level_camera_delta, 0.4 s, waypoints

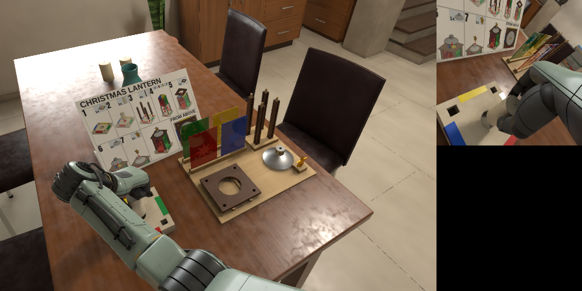R -237 694 491, 4 100 1, 52 -2 85, 20, tips 20 29 149, 20 82 150, 8 54 75, -14 52 68. Base. Camera 809, 1 69 72, 100 -1 0

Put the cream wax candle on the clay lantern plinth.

R500501501501500495485t501518496i503481495m500500500r500500500
